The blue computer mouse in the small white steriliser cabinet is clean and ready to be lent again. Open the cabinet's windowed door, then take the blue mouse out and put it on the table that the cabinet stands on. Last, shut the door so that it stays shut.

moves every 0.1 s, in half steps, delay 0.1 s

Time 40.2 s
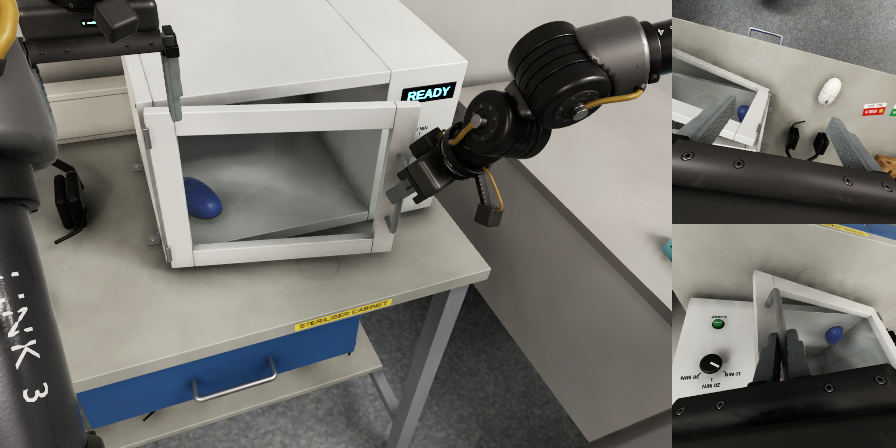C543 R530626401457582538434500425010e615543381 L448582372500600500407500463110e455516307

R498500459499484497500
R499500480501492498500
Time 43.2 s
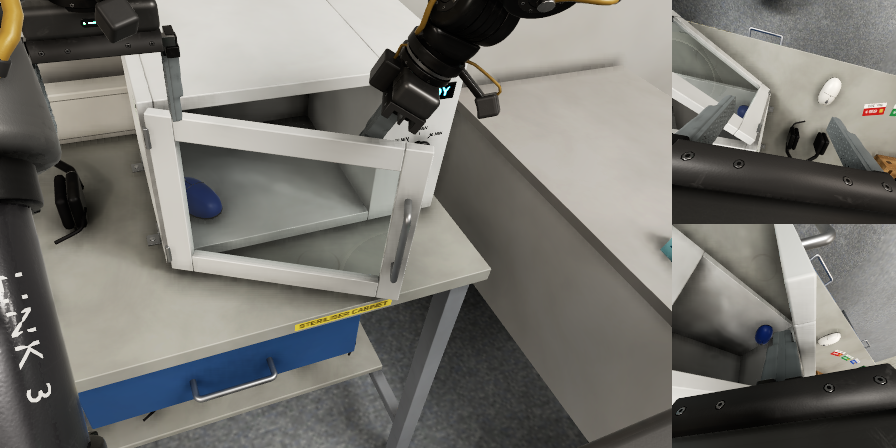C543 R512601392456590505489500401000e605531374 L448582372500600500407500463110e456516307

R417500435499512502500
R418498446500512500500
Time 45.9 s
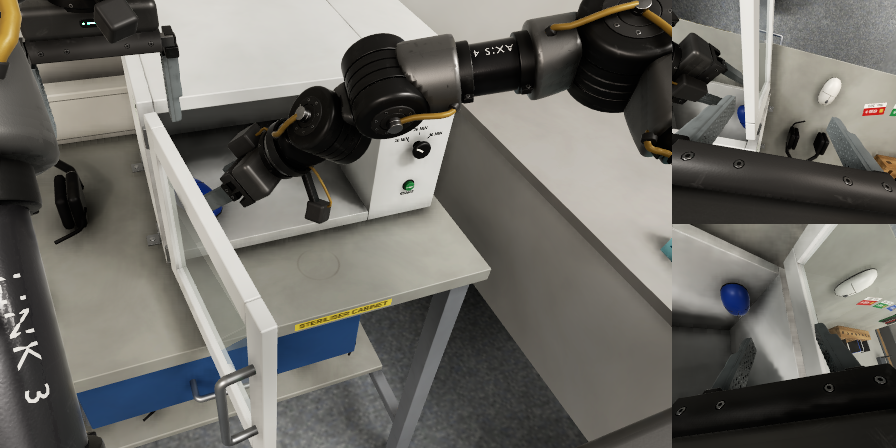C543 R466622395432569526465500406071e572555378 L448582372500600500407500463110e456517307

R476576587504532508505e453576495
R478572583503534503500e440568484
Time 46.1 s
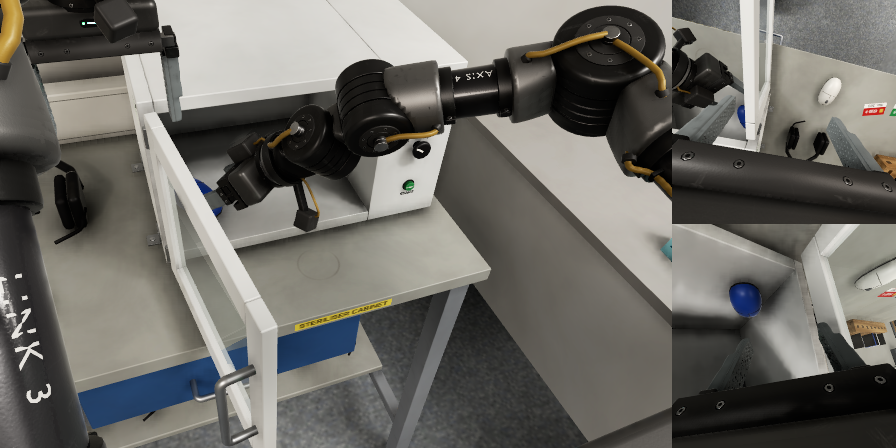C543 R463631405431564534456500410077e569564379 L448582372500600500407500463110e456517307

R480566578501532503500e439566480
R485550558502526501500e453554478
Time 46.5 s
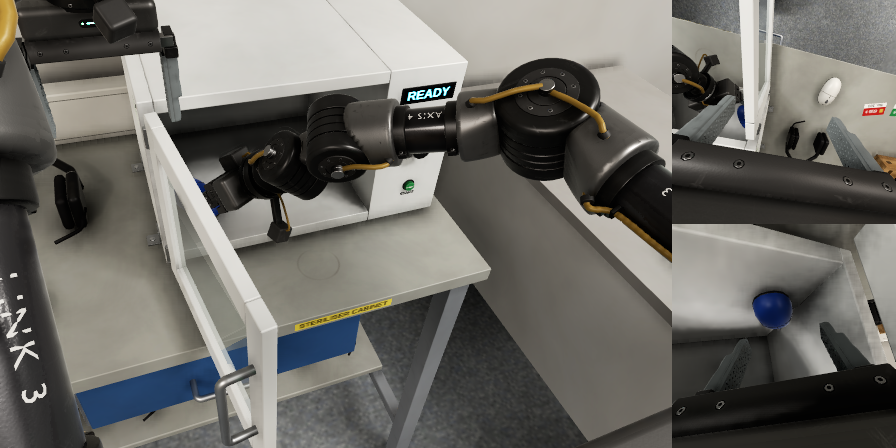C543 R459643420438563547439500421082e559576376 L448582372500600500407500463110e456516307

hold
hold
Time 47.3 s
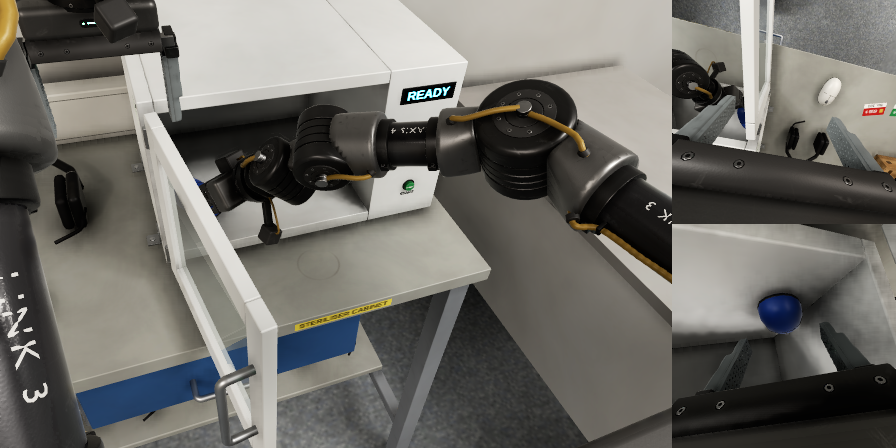C543 R457647424440561551435500424082e556580374 L448582372500600500407500463110e455516307

R462542539508502507500
R466540534506502507500
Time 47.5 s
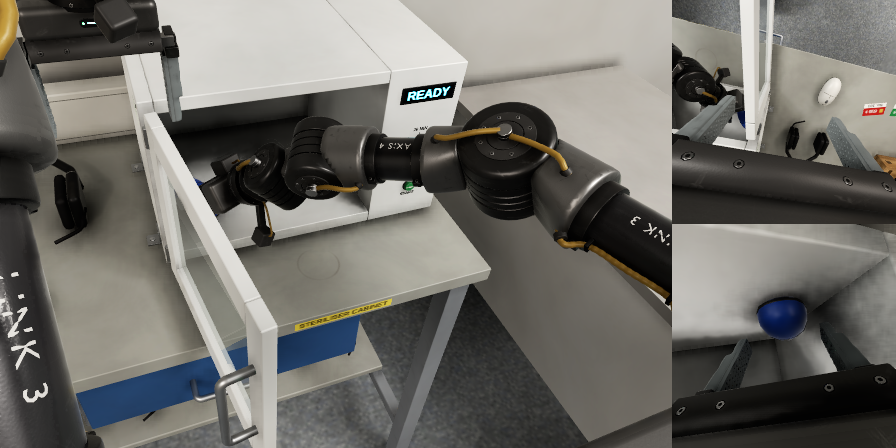C543 R453651428439559552435500424082e552585372 L448582372500600500407500463110e455516307

R479530522
R489520511503500503500
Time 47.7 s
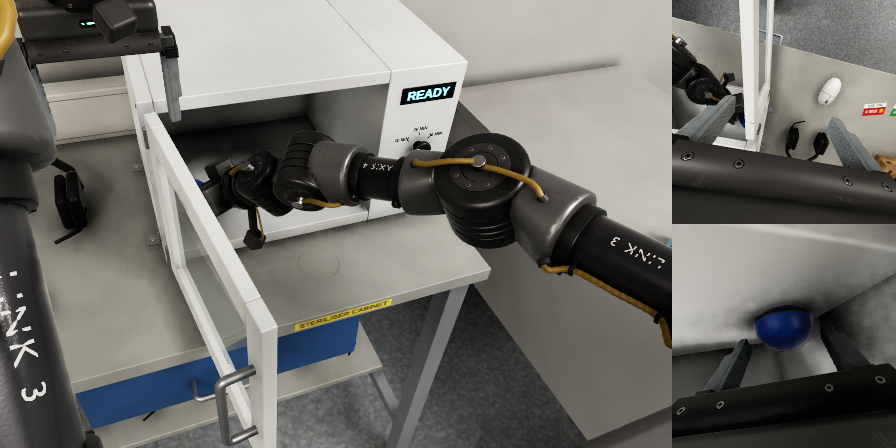C543 R451654431438557553435500424082e547593367 L448582372500600500407500463110e455516307

hold
hold
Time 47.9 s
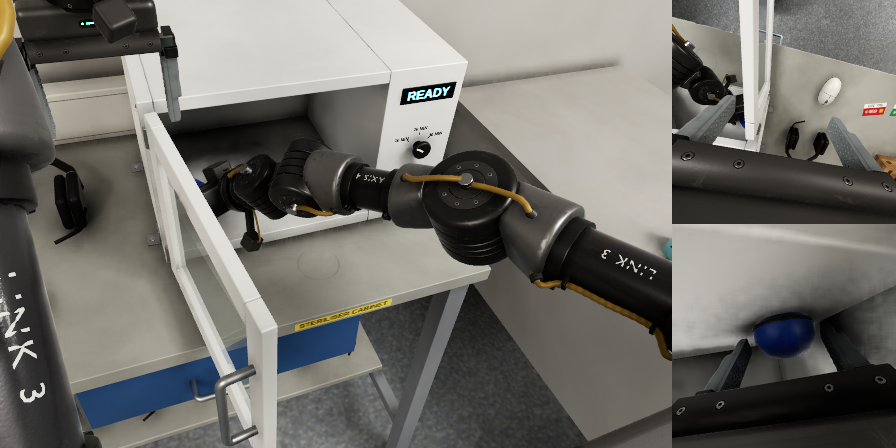C543 R449656432437556554435500424082e544596364 L448582372500600500407500463110e455516307

hold
R500500500500500500493
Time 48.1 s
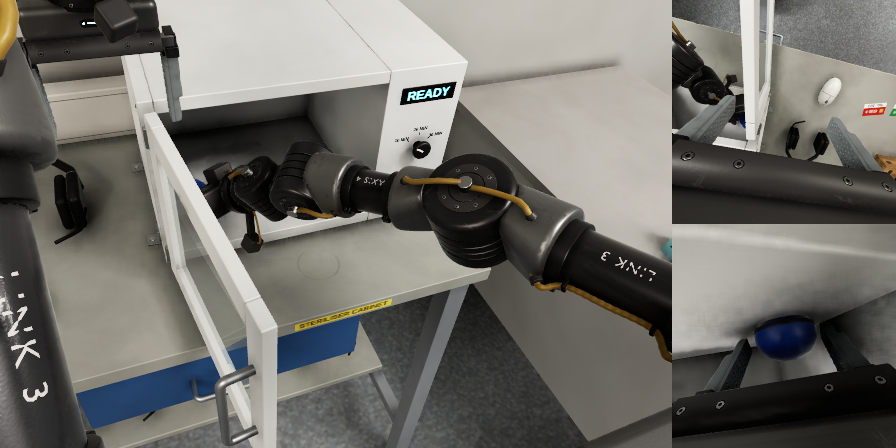C543 R449657432437556554435500424082e544597364 L448582372500600500407500463110e455516307

hold
hold
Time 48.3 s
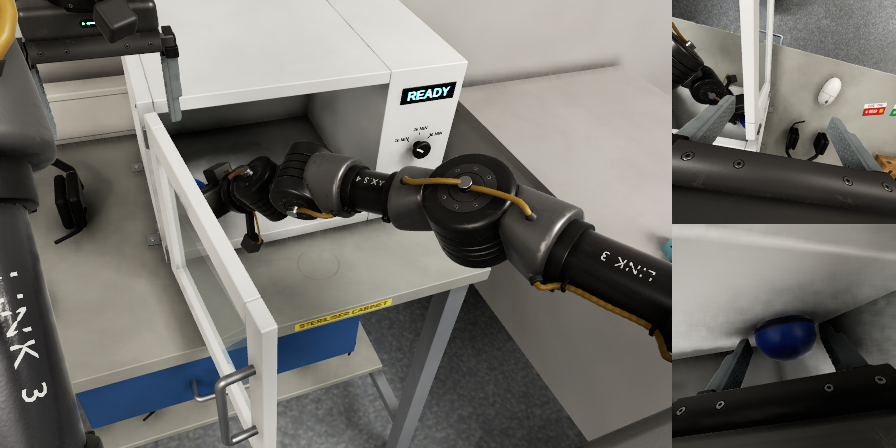C543 R449657432437556554435500424075e544597364 L448582372500600500407500463110e455516307

R501500498500500500493
hold
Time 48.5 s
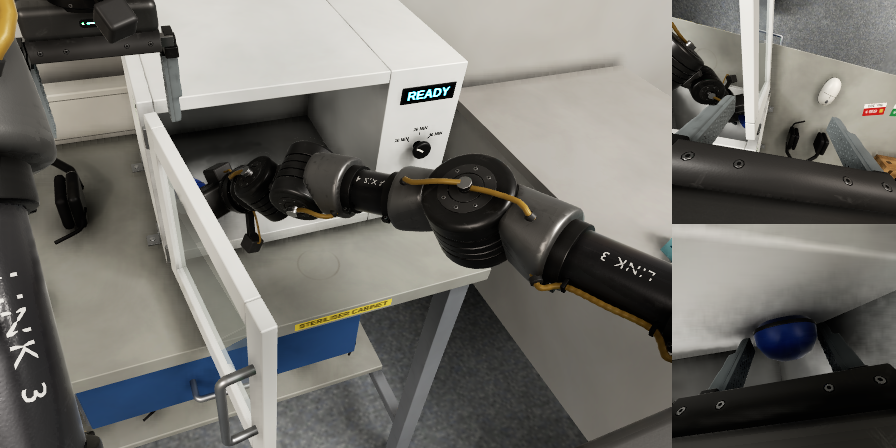C543 R449657432437556554435500424069e544597364 L448582372500600500407500463110e455516307

R502498501500500500493
hold
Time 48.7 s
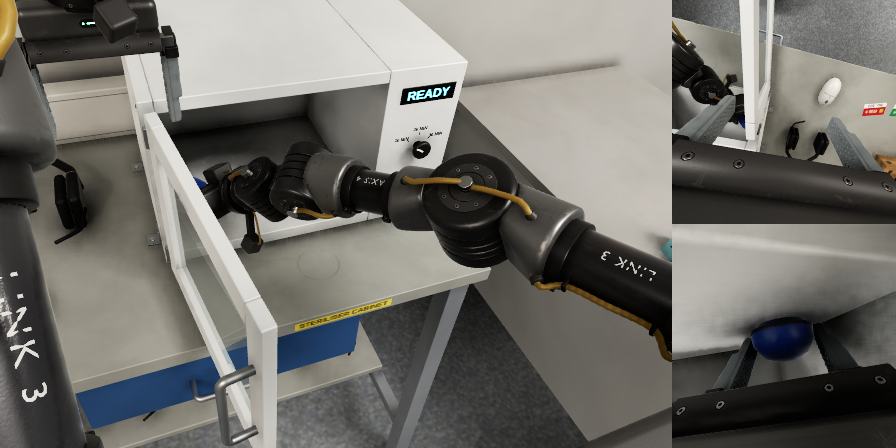C543 R449657432437556554435500424068e544597364 L448582372500600500407500463110e455516307

R502498501500500500493
R500500500
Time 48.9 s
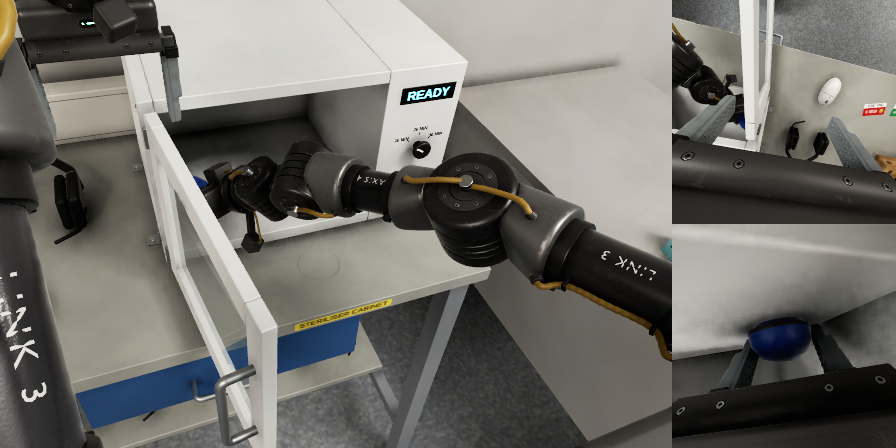C543 R449657432437556554435500424061e545597364 L448582372500600500407500463110e455516307

R500500500500500500493
R500498500
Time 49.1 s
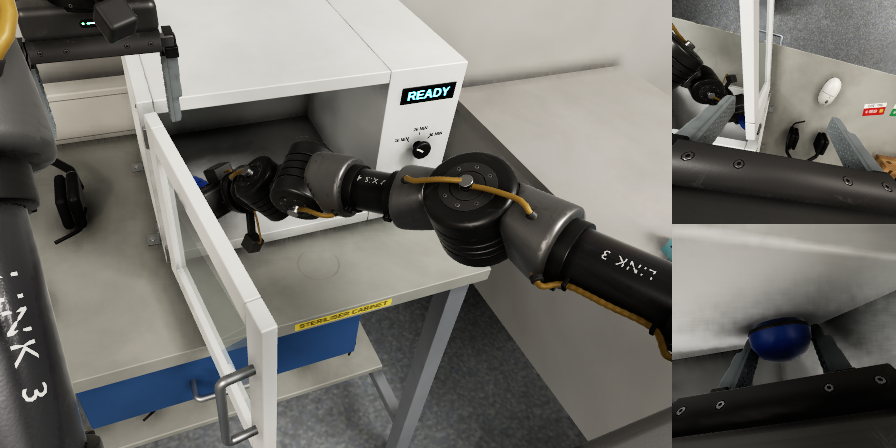C543 R450657432437556554435500424061e545597364 L448582372500600500407500463110e455516307

R501492496
R504486495
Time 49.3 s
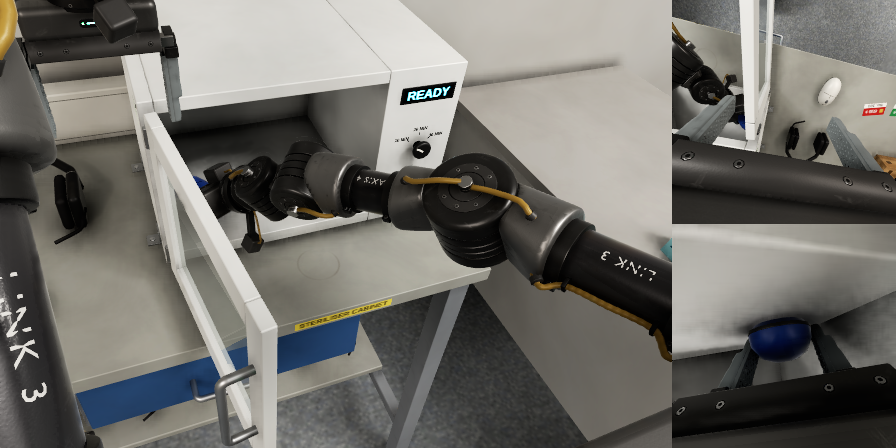C543 R449657432437556554435500424061e544597364 L448582372500600500407500463110e455516307

R512480490
R519476484
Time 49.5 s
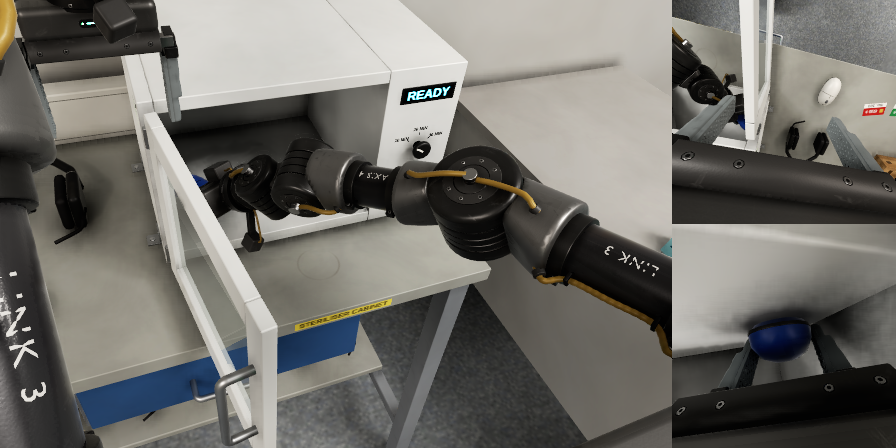C543 R450655431437556554435500424061e546596365 L448582372500600500407500463110e455516307

R521480482
R516488485
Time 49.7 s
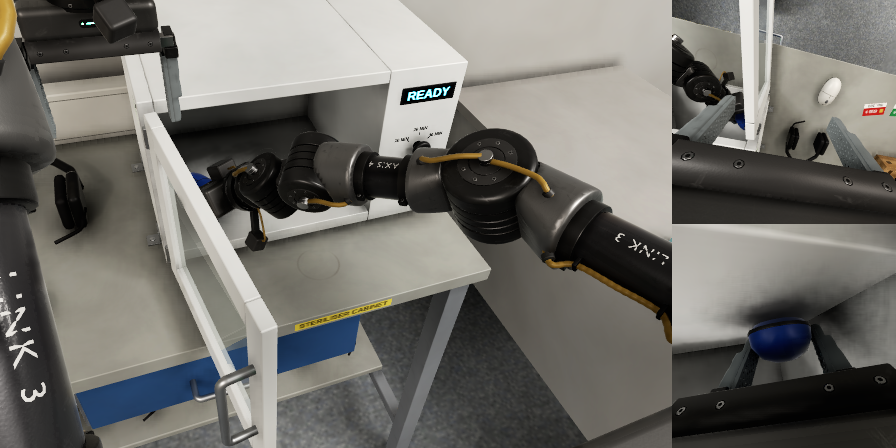C543 R452653430437556554435500424061e549592369 L448582372500600500407500463110e455516307

R510496491
hold
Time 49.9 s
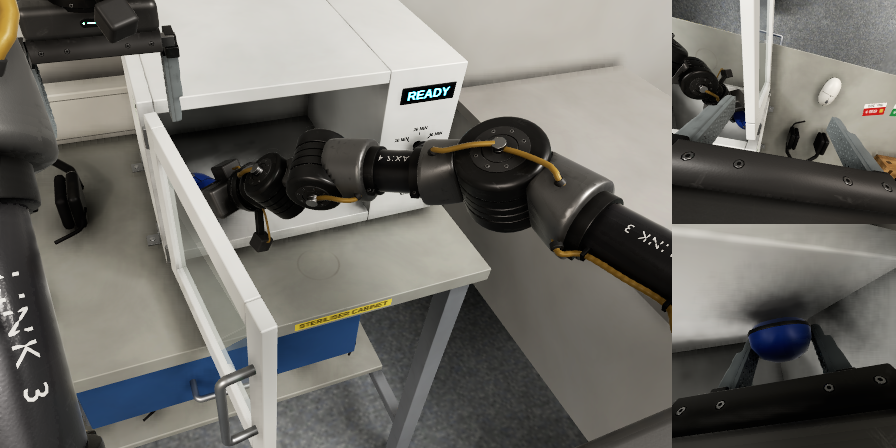C543 R454652428437556554435500424061e552590371 L448582372500600500407500463110e455516307

hold
hold
R515500501500504500500
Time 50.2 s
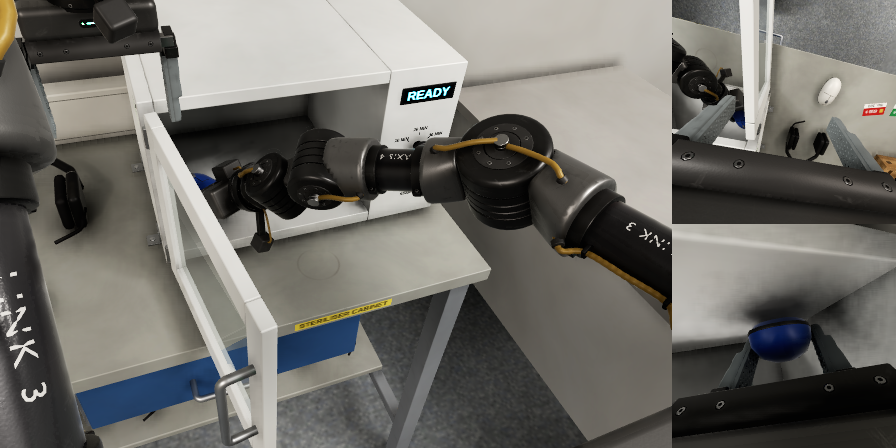C543 R454652428437556554435500424061e553589372 L448582372500600500407500463110e455516307

R535500502500510500500
R570498507500520500500
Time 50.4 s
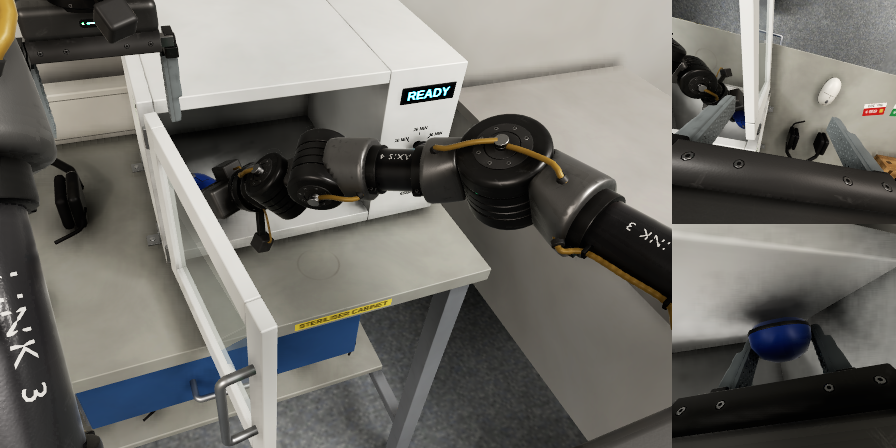C543 R454652428438556554434500425061e553589372 L448582372500600500407500463110e455516307

R600498507500526500500
R620498500500522500500
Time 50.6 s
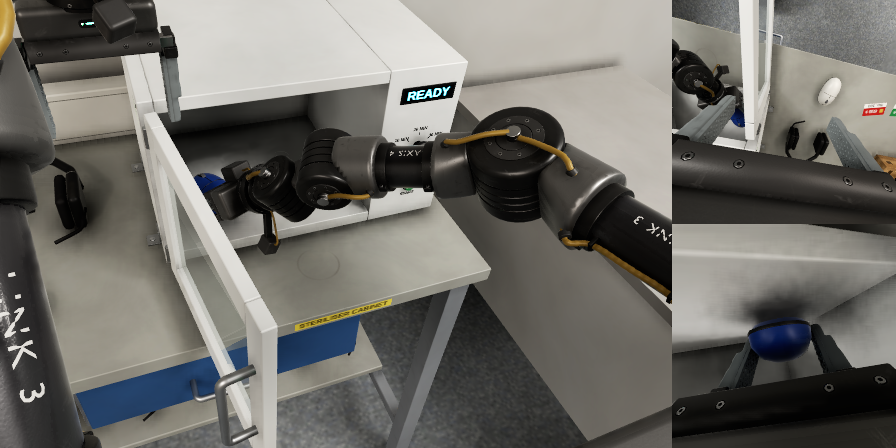C543 R460652429441556558430500428061e558588375 L447582372500600500407500463110e455516307

R623498486e607472551
R620498470500494500500e622468545
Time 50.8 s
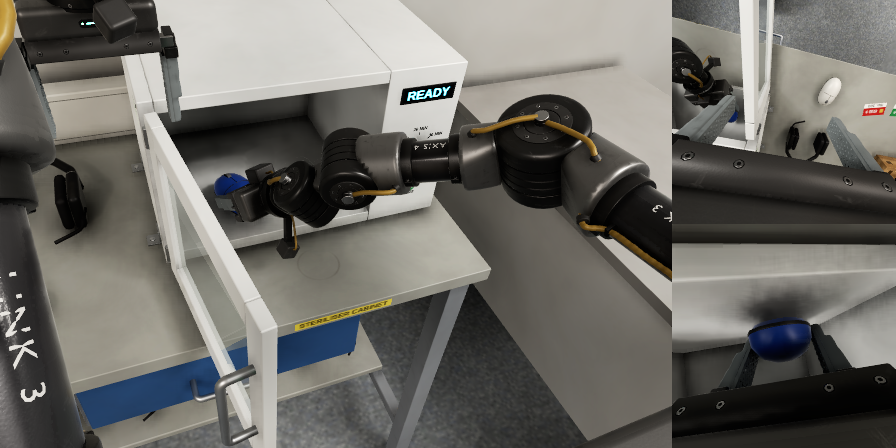C543 R468652429445556562425500433061e567586380 L448582372500600500407500463110e455516307

R617502456500480500500e630466540
R614504451500474500500e636472529
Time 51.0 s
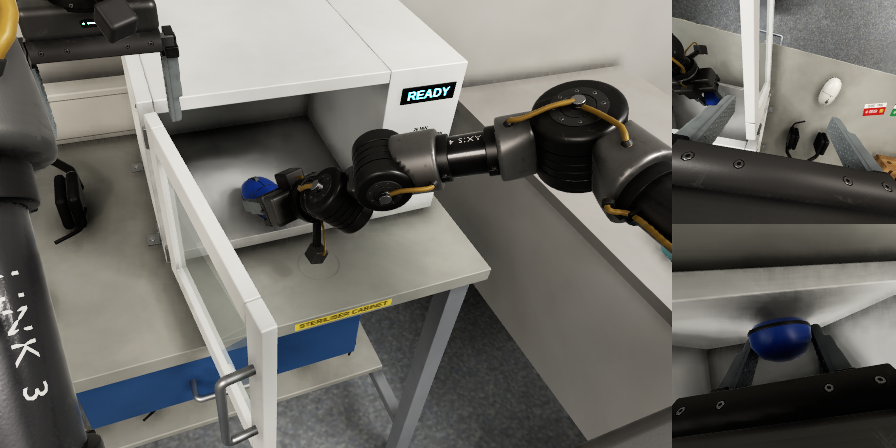C543 R482652427446556563425500434061e578583385 L448582372500600500407500463110e455516307

R614504453498476499500e631480521
R618506463498488499500e621488513
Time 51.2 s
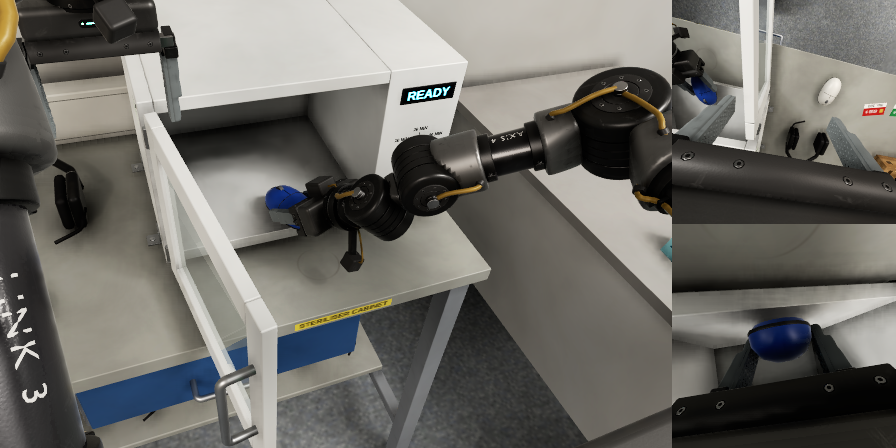C543 R490652423442556559429501430061e591580388 L448582372500600500407500463110e455516307

R622510475500502500500e614494502
R628512490500518500500
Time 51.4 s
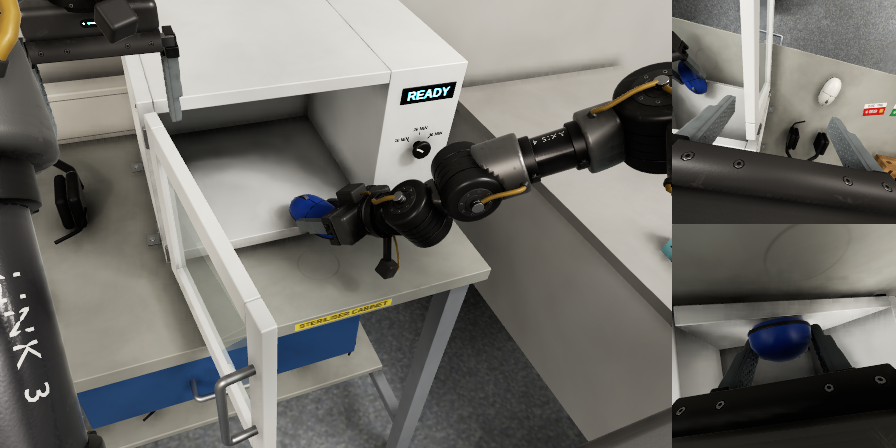C543 R504652418438556555434500425061e603578389 L448582372500600500407500463110e455516307

R630516501500528500500e605530492
R631516508500536500500e595532491
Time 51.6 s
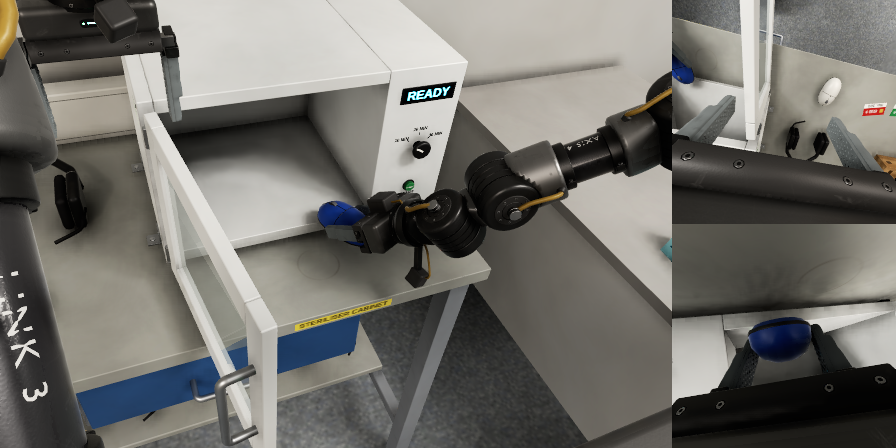C543 R516653417440556558431500428061e613578389 L448582372500600500407500463110e455516307

R632518513500540500500e582526486
R627518513500542500500e565516486
